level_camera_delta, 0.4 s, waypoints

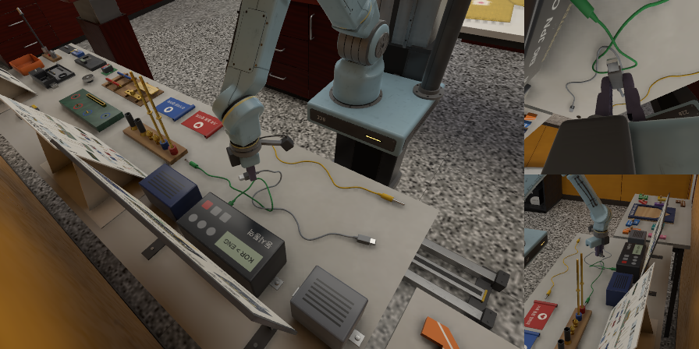R -84 533 490, 0 100 1, -31 0 95, 15. Base. Camera 1402, -8 74 67, 99 11 0

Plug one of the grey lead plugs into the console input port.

R576530421499450500486 B500500500
